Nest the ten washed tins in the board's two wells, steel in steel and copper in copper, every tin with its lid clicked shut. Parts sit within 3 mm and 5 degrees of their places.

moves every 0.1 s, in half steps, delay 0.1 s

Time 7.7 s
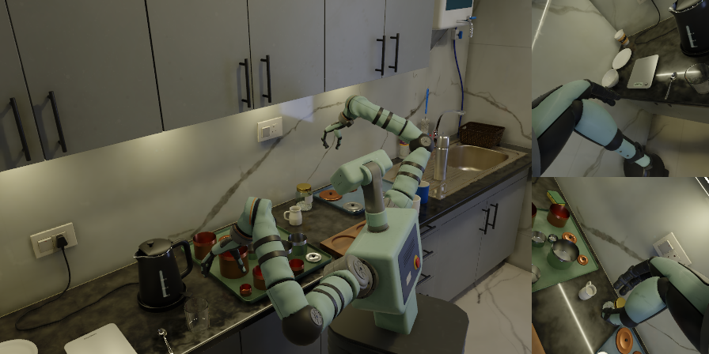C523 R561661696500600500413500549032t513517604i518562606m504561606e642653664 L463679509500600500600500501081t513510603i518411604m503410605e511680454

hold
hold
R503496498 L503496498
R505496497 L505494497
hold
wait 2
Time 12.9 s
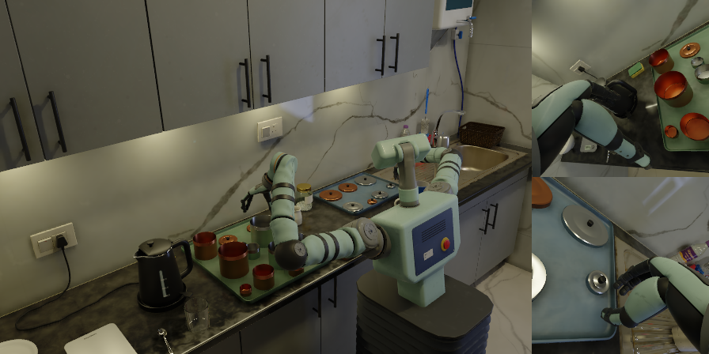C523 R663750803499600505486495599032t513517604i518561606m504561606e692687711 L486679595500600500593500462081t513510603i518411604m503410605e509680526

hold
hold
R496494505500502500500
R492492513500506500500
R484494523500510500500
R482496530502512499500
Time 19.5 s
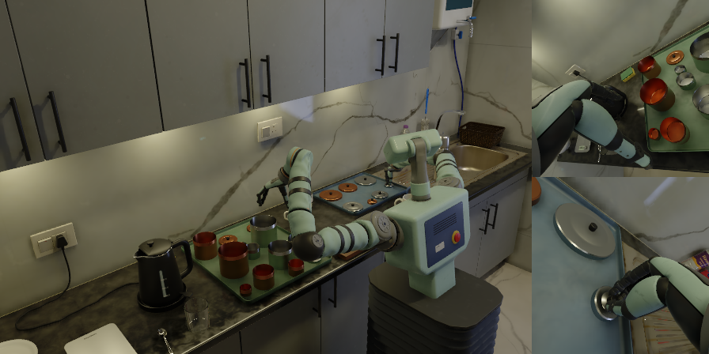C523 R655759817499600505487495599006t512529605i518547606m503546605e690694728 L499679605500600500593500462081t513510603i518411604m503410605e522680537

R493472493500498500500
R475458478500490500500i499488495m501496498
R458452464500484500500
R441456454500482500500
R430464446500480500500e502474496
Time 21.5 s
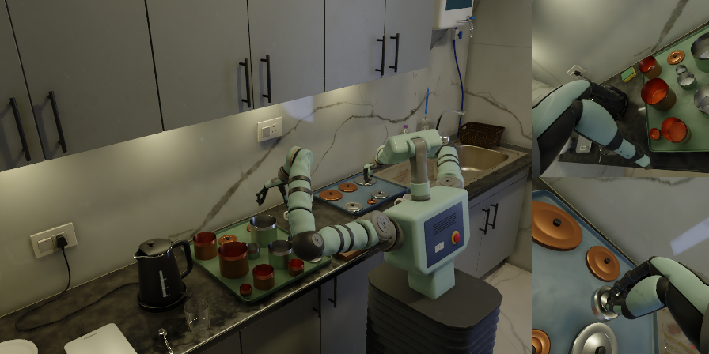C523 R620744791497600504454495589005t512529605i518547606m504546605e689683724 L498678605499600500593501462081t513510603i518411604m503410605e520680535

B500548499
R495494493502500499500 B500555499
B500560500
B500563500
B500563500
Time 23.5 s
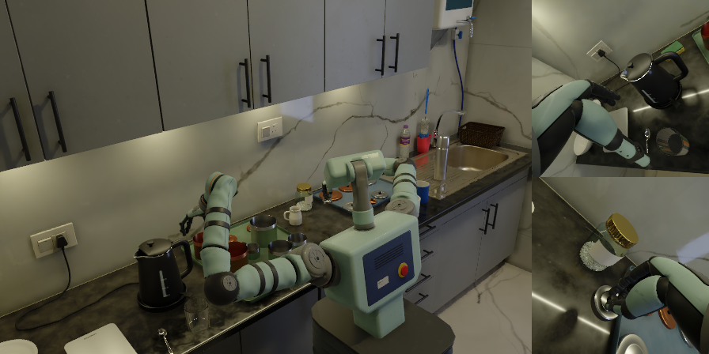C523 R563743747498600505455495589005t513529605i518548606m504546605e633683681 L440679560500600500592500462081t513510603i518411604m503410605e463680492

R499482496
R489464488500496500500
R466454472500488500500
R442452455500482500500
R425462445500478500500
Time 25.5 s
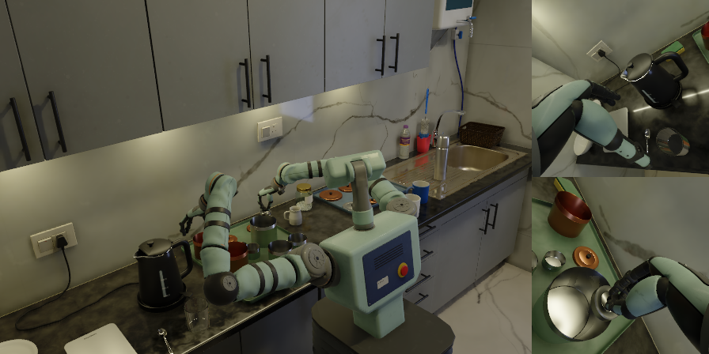C523 R487727691495600502407495538005t513529605i518548606m504546605e585679678 L440679560500600500592500462081t513510603i518411604m503410605e463680492

R419508440500478503500
R423526442500476503500
R441552454501478502500
R461572469501480502500
R480564485501484502500
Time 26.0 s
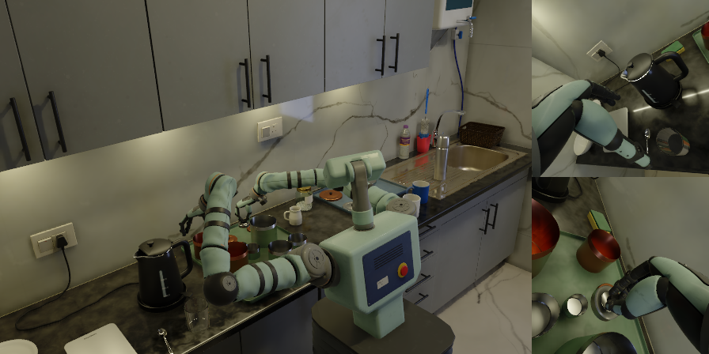C523 R465733675496600501401495516005t513529605i518548606m504546605e564688668 L440679560500600500592500462081t513510603i518411604m503410605e463680492

R496544498501490502500
R504522499
hold
hold
hold
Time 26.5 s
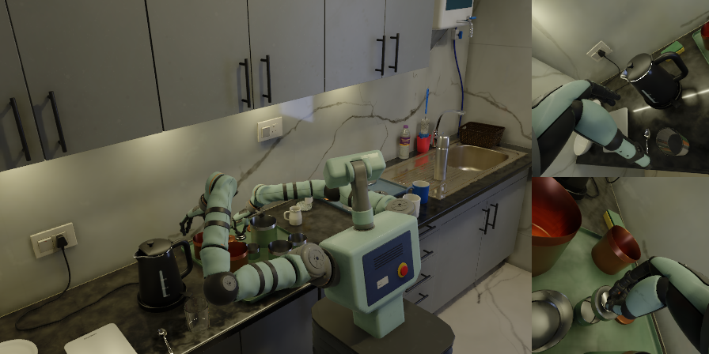C523 R462744673495600501400495508005t513529605i518548606m504546605e561696666 L440679560500600500592500462081t513510603i518411604m503410605e463680492

R504508499
R506520498
R506526498e498512497
R504526499e495512496
R504520499
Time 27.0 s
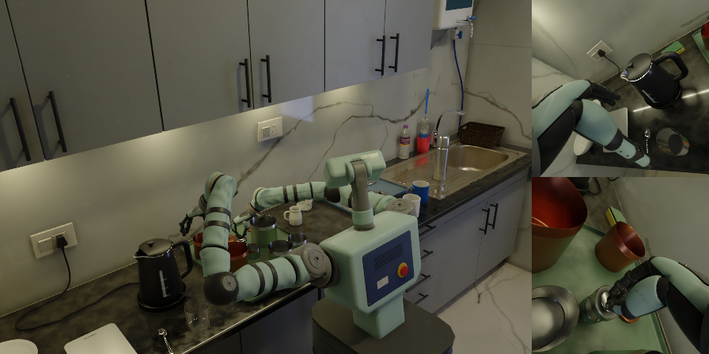C523 R462748673495600501400495508005t513529605i518548606m504546605e561698666 L440679560500600500592500462081t513510603i518411604m503410605e463680492

R504514499
R504510499
R503510498
R503508498
R504508499
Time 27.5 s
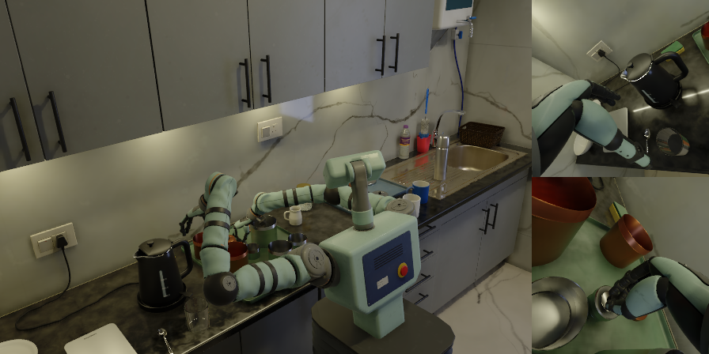C523 R462753673495600501400495508005t513529605i518548606m504546605e561701666 L440679560500600500592500462081t513510603i518411604m503410605e463680492

R504508499
R504512499
R503512500
hold
hold
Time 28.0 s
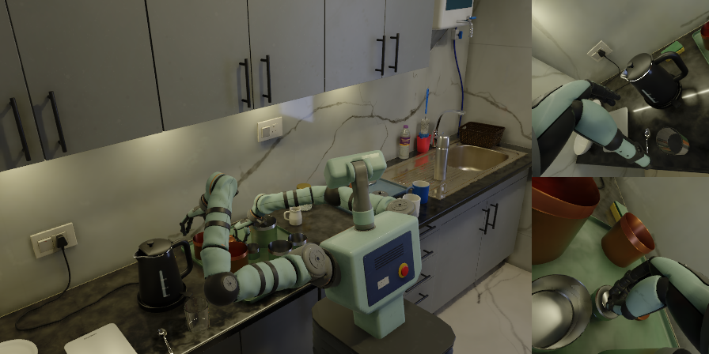C523 R463754673494600501400494508005t513530604i518548606m504546605e561702666 L440679560500600500592500462081t513510603i518411604m503410605e463680492

R503502500
R503490500
R503474500
R504454499
R510428493500504500500
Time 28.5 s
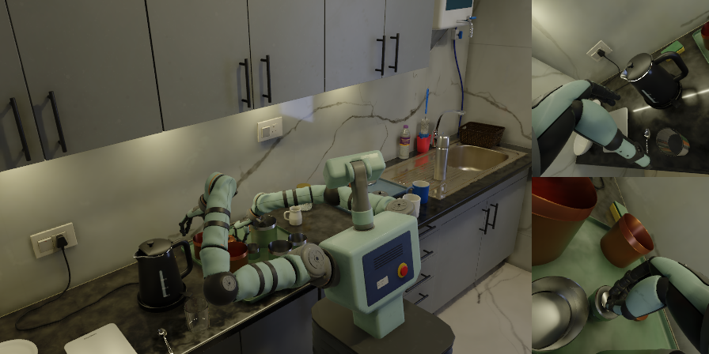C523 R462753673495600501400495508005t513529604i518548606m504546605e561700666 L440679561500600500592500462081t513510603i518411604m503410605e463680492

R512408486498506501500
R524414476498508501500e521438509
R536434465500508500500e528436512
R546474453500506500500
R550512446499506498500
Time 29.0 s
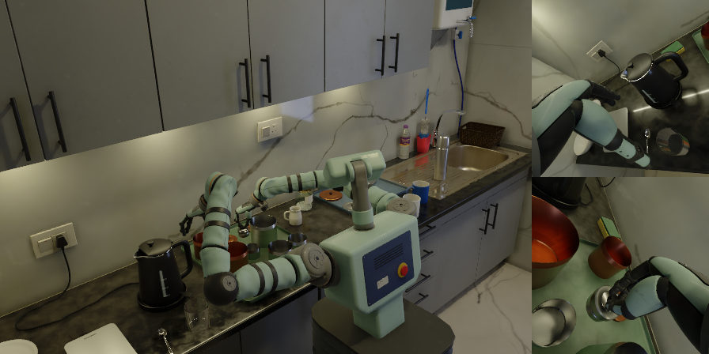C523 R467733668494600501401494514005t513529604i518548606m504546605e567685669 L440679560500600500592500462081t513510603i518411604m503410605e463680492

R537530462499506498500
R519532479
R509520491
hold
hold
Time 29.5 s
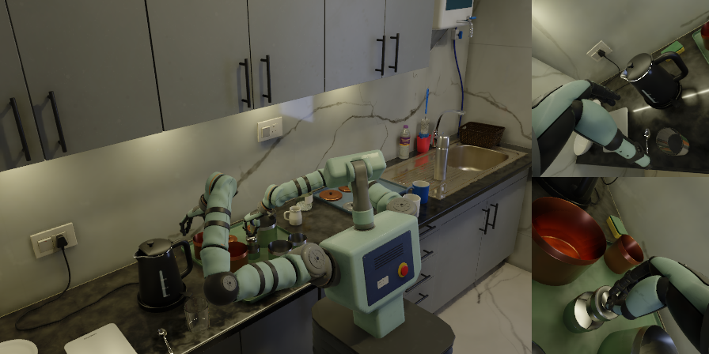C523 R474739660495600501402495517005t513529604i518548606m504546605e571683672 L440679560500600500592500462081t513510603i518411604m503410605e463679492

hold
R504504499
R504514499
R503526498
R503536498
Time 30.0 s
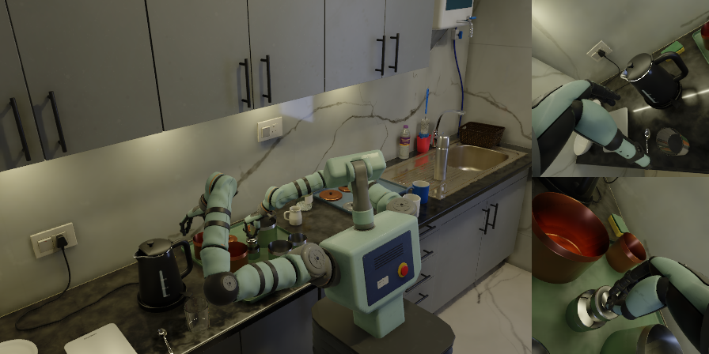C523 R475741660495600501402495517005t513529604i518548606m504546605e571684672 L440679560500600500592500462081t513510603i518411604m503410605e463679491

R504538499
R504534499
R504528499
R502520499
R502514499
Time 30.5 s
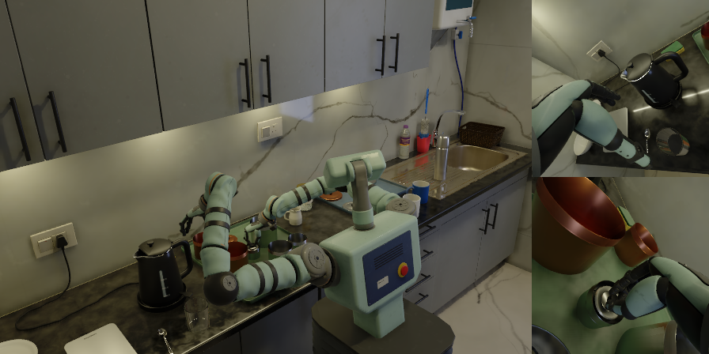C523 R475751660495600501402495517005t513529604i518548606m504546605e570690673 L440679560500600500592500462081t513510603i518411604m503410605e463679491

R504508499
R504502499
hold
R503498500
hold
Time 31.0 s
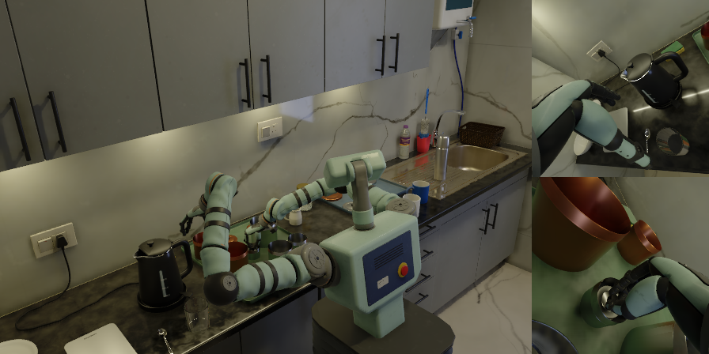C523 R475753660495600501402495517005t513529604i518548606m504546605e570692673 L440679560500600500592500462081t513510603i518411604m503410605e463679491

hold
Rt502511497i499490497m500497499
R502496499t501504499i500497499m500499500
Rt500499500i500501500m500501500
Rt500499500m500502500
R504494499t500499500i500502500m500502500
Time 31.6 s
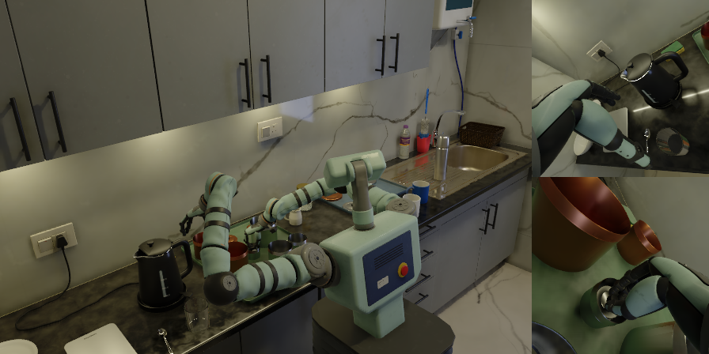C523 R475753660495600501402495517008t513528605i519549606m503547605e570692673 L440679560500600500592500462081t513510603i518411604m503410605e463679492

R504492499t500498500i500502500m500503500
R503488500t500495499i500507499m500507499
R502482499t500490500i499511499m500512500
R503474498t500491500i499510499m500511500
R504470499t500494500e500480497
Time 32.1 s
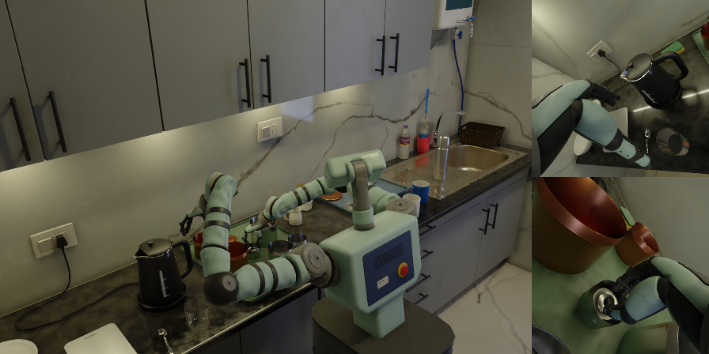C523 R475751660495600501402495517024t513521605i518557605m503557605e570690673 L440679560500600500592500462081t513510603i518411604m503410605e463679491

R504468499
R503468498
R502480499
hold
hold
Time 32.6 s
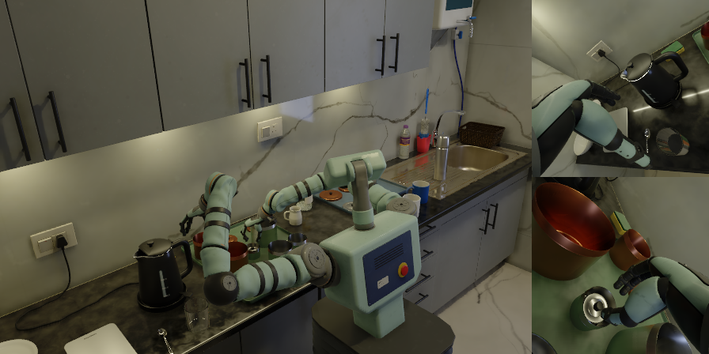C523 R475744660495600501402495517032t513517604i518562605m503561605e571686672 L440679560500600500592500462081t513510603i518411604m503410605e463679491

hold
R507480500500502500500
R512462504500504500500
R529448517500510500500
R547440533500516500500
R568454548500520500500
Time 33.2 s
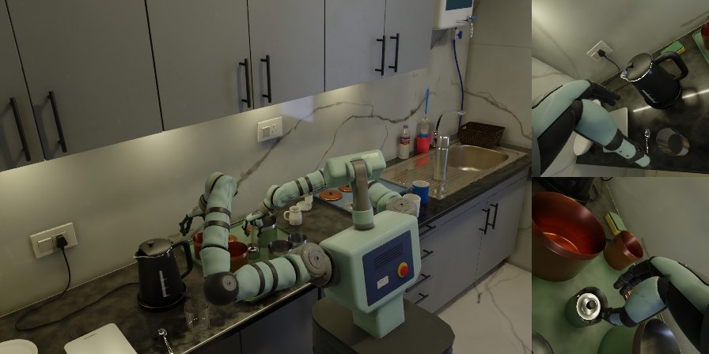C523 R477738661495600501402495521032t513517604i518562605m503561605e574681673 L440679560500600500592500462081t513510603i518411604m503410605e463679491

R583474559500522500500
R590490562500522500500
R590500562499522498500e577486519
R591504563499522498500
R589504564500522497500
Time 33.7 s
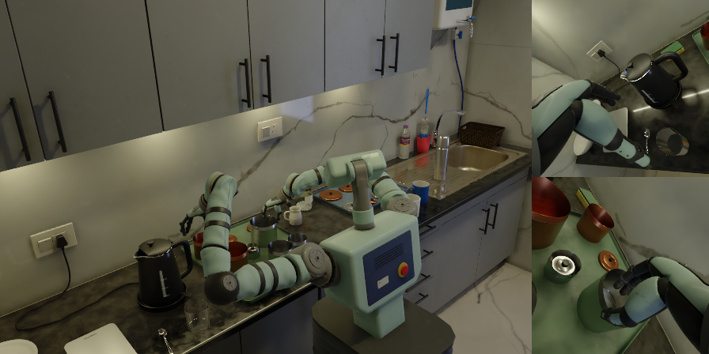C523 R498732677494600502409494540032t513517604i518562605m503561605e595674680 L440679560500600500592500462081t513510603i518411604m503410605e463680491

R590504562500522497500
R590504562500522500500
R589504564500522500500
R591504563499522498500
R590504562500522497500e566500490
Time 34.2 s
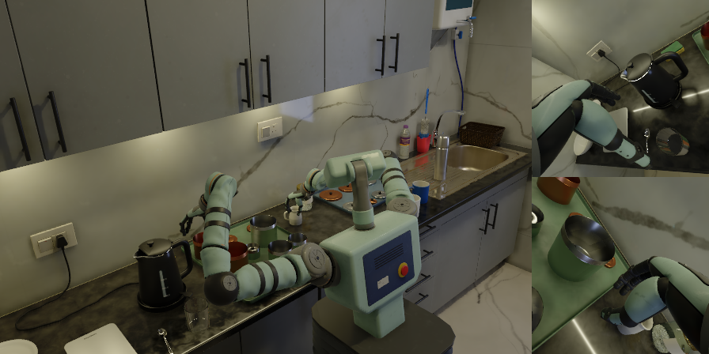C523 R522733695495600503419494559032t513517604i518562605m503561605e617675681 L440679560500600500592500462081t513510603i518411604m503410605e463680491

R587504561500522497500e558502489
R587502561500522500500e558504486
R588502563500522500500e557506484
R587502561500522500500e550508484
R587504561502522499500e545504483
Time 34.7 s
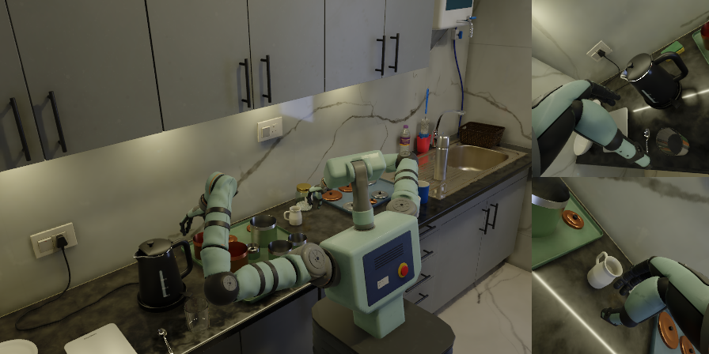C523 R546735713496600504433494574032t513517604i518562605m503561605e635676678 L440679560500600500592500462081t513510603i518411604m503410605e463680492

R587504561502522499500
R586502560500522500500
R586502560500520500500
R587504561500520497500
R587502561502522499500
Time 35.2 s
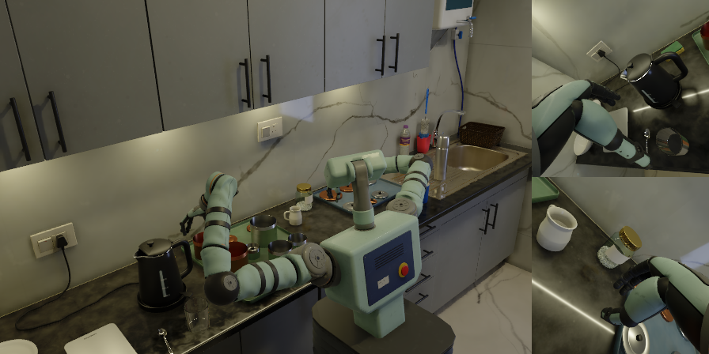C523 R568736729496600504448494585032t513517604i518562605m503561605e647677673 L440679560500600500592500462081t513510603i518411604m503410605e463680492

R589502560500524500500
R587502561502522499500
R586502560502522499500
R586502560502522499500
R587504561502522499500e492502506
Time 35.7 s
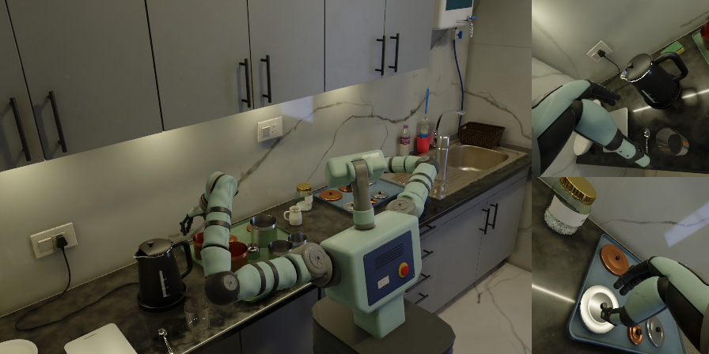C523 R594738748498600505469495595032t513517604i518562605m503561605e652679671 L440679560500600500592500462081t513510603i518411604m503410605e463680492

R587508561502522499500
R583510559502522499500
R577524554502520499500
R564536546502518499500
R540540528502516499500
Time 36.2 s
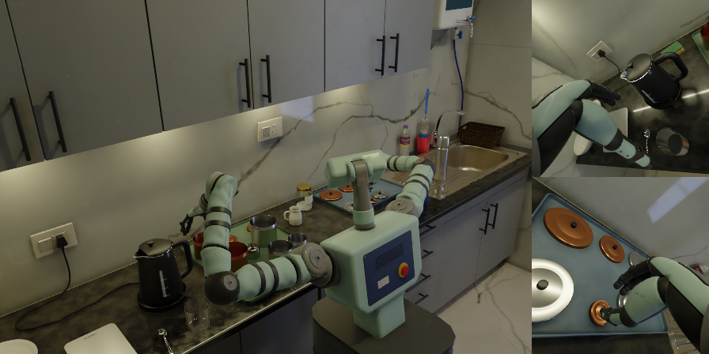C523 R617742765499600505489495599032t513517604i518562605m503561605e649683674 L440679560500600500592500462081t513510603i518411604m503410605e463680492

R518534512502510499500
R504518502502504499500
hold
hold
R500496497
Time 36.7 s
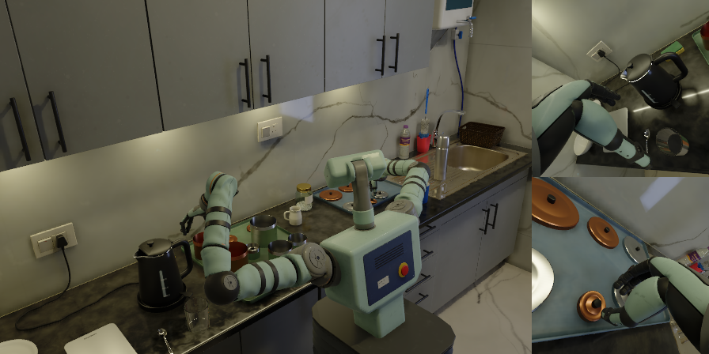C523 R623750770500600505497495600032t513517604i518562605m503561605e646687676 L440679561500600500592500462081t513510603i518411604m503410605e463680492

R500500497t500503500i500498500m500497500
R497510500t500506500i500496500m500495500
R494520499i500496500m500495500
R496526498t500505500i500496500m500495500
R499528498t500504500i500496500m500495500
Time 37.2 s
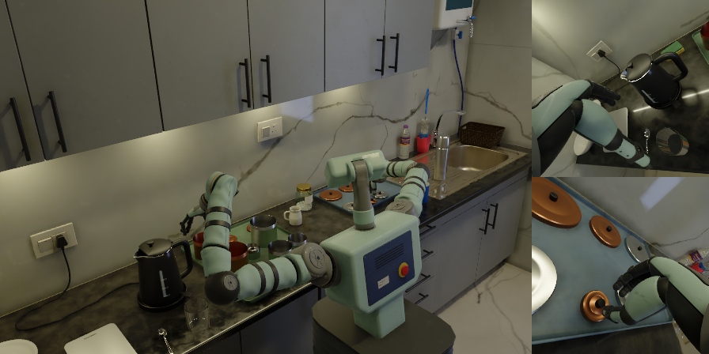C523 R622753770500600505497495600024t513521604i518559605m503557605e645688677 L440679561500600500592500462081t513510603i518411604m503410605e463680492

R500524497t500504500i500496500m500495500
R498516497t500504500i500496500m500495500
R500508497t500504500i500496500m500495500
R500502497t500504500i500496500m500495500
R500498497t500504500i500496500m500495500
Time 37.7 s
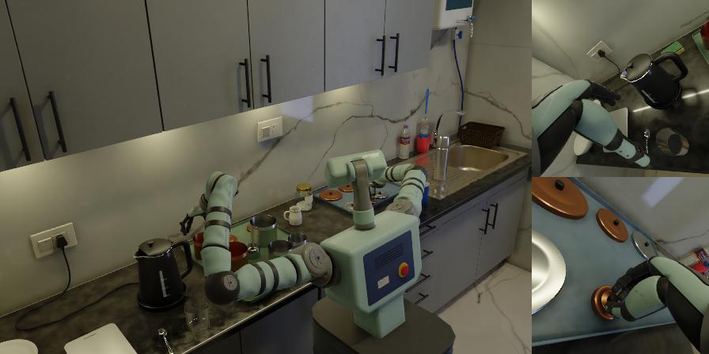C523 R622759770500600505497495600012t513527604i518553605m503550605e644690678 L440679561500600500592500462081t513510603i518411604m503410605e463680492

R500498497t500505500i500495500
Rt500503499i500498499m500499499
Rt500508497i500495498m500498498
Rt501513495i499492497m500496498
Rm500496498
Rt501511496m501496498
Rt501508498i500494498m501497499
R499498498
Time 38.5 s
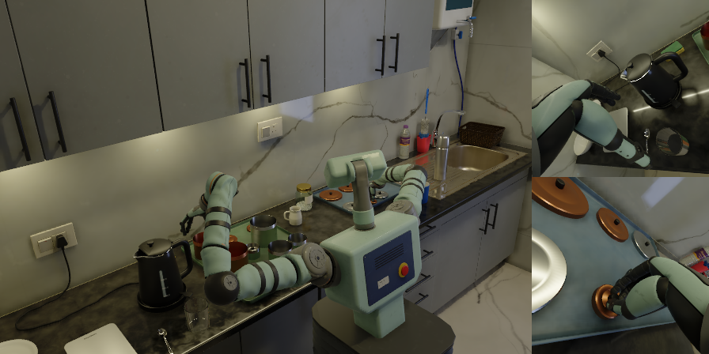C523 R622759770500600505497495600006t513530604i517550605m503547605e644691678 L440679560500600500592500462081t513510603i518411604m503410605e463680492

hold
Rt500509497
Rt501511496i499493497m500496498
Rt501512496i499492497
Ri499491497m500495498
R500490497
R499472496
